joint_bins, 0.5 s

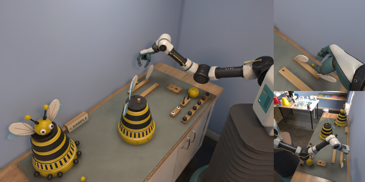R joints 54 31 74 22 -85 21, 636 -472 198, 17 17 -97, 89 -45 8, 22, tips 15 28 124, 24 65 125, 6 66 125, -10 40 66, -22 39 59. Torso joints 343. Base. Camera 640 701 928, 3 -77 -63, -100 -3 -1

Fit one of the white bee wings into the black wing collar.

148 102 86 90 141 163 57 128 128 128 128 128 128 128 128 128 128 128 128 128 128 128 128 128 128 128
